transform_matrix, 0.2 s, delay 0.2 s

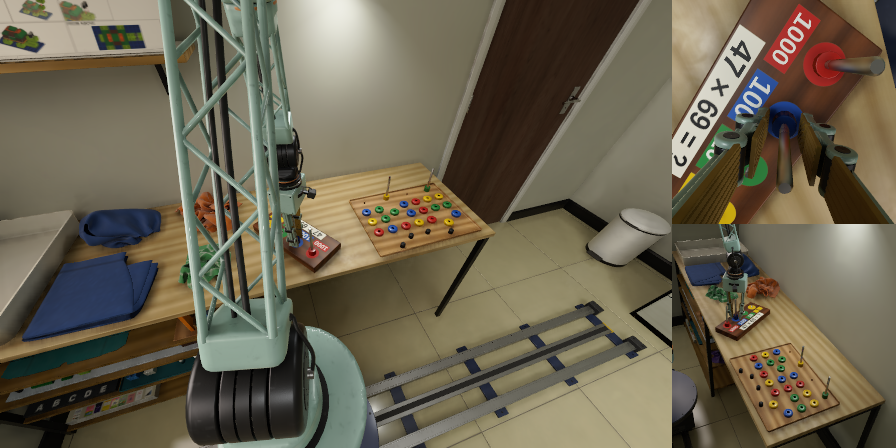R -94 -502 67, 0 0 -100, 50 87 0, 35. Base. Head -108 44. Camera -45 132 727, -22 -69 -69, -95 31 0
matrix: -0.865 0.502 0.001 -0.094 0.502 0.865 -0.001 -0.502 -0.002 0.000 -1.000 0.067; gripper: 0.035
base: 0.000 0.000 0.000
head: -1.883 0.767

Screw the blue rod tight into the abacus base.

matrix: -0.989 -0.150 0.002 -0.095 -0.150 0.989 -0.001 -0.501 -0.001 -0.001 -1.000 0.067
